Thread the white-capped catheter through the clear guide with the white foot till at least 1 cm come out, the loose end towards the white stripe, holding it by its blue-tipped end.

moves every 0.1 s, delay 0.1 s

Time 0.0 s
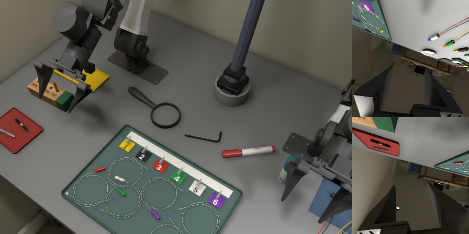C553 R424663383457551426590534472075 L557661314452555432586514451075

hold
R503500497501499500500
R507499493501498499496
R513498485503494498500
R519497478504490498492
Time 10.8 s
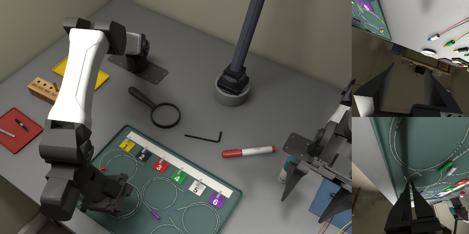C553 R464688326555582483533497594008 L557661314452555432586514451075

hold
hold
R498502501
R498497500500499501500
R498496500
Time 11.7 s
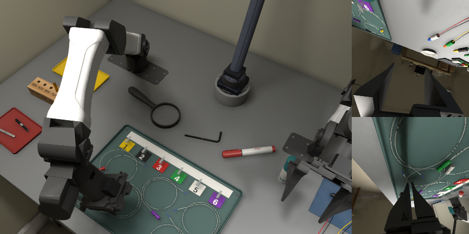C553 R463687326555582484532497595008 L557661314452555432586514451075

hold
R499502498
R499505498501500500500
R497506498
R498506499
hold
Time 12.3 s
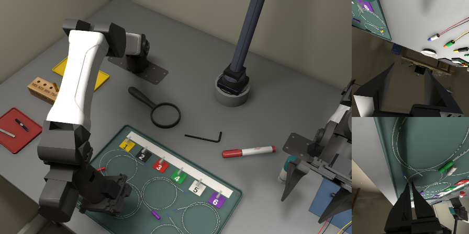C553 R463688325555582484532497595008 L557661314452555432586514451075

R498505501
hold
hold
R500506501
hold
hold
R498505501500500500497
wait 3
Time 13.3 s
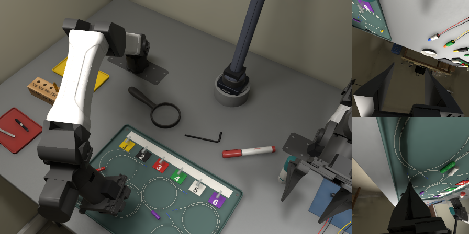C553 R463688325555582483532498595000 L557661314452555432586514451075

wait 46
R500502502
R500496502
R498489502500502500500
R498481502500504500500
R500474503500506500500
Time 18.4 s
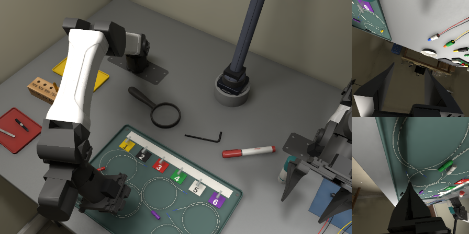C553 R463687325555582483533497594000 L557661314452555432586514451075

R500467506499508500500
R500462510498512500500
R501459516498516499500
R502459519499518498500
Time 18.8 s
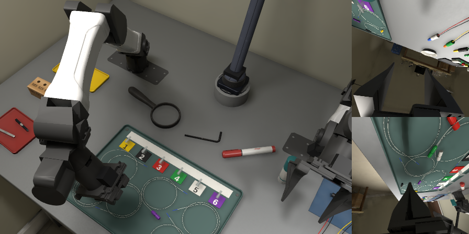C553 R463676328553581477543498590000 L557661314452555432586514451075

R503462519499518498500
R504465519499518499500
R503464520500520499500
R504463521499520498500
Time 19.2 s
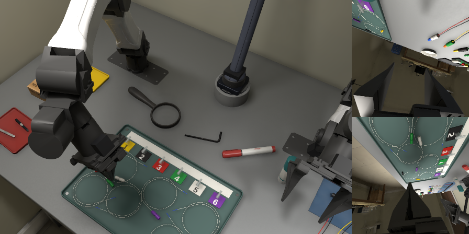C553 R465661335548579463563498578000 L557661314452555432586514451075

R505462521499519498500
R505461522499519498500
R504459520499519499500
R503459520499518499500
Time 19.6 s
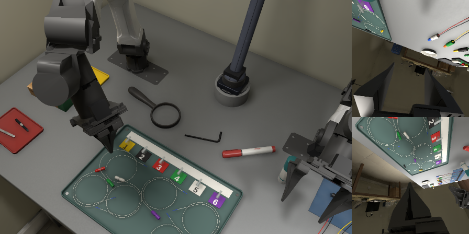C553 R466646342539578451581497559000 L557661313452555432586514451075

R502461518499515499500
R501466513500512499500
R501473507500509499500
R501481503500506499500
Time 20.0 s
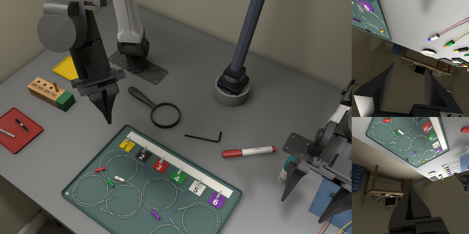C553 R467632349529577443591496540000 L557661314452555432586514451075

R500487502
R499493501501502500500
hold
R500500499
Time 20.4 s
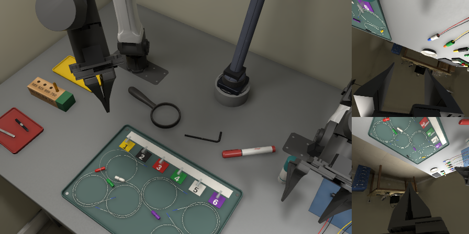C553 R467626350526577441593495535000 L557661313452555432586514451075

R500500499500500500500
R500500500
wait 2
R498505497500499500509
R496510494500498500500
R496518490500495500500
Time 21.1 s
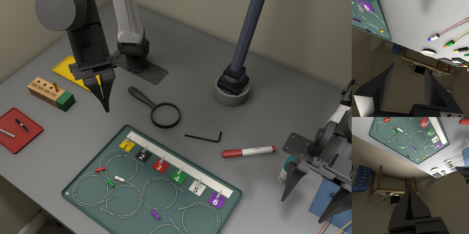C553 R467626349526577441594495535004 L557661314452555432586514451075

R496524487501492501500
R496531483501488501500
R497534480501485501500
R496537480501482501500
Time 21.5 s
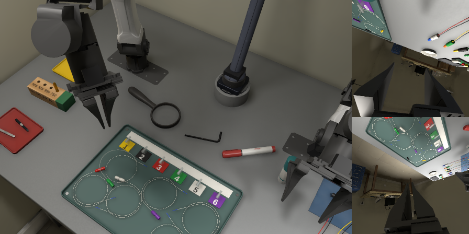C553 R465634345531577445589496544008 L557661314452555432586514451075

R496536481501481501500
R496537482501480501500
R498536483501480501500
R498537485501480501500
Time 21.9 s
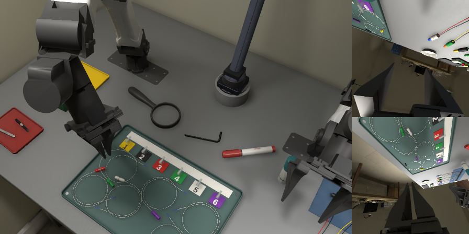C553 R464649337542579455576497565008 L557661313452555432586514451075

R498537487501480501500
R498538487501480501500
R499540486501480501500
R499544487501481501500
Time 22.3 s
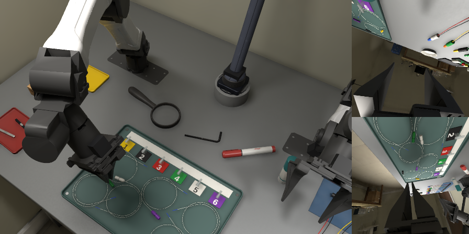C553 R463663332551580469555497583008 L557661313452555432586514451075

R498546490501484501500
R498543493501490500500
R498536495501495500500
R500526497
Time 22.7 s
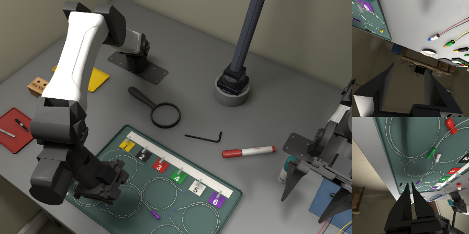C553 R463680328555581481536497593008 L557661313452555432586514451075

R499518499
hold
R500506501
hold
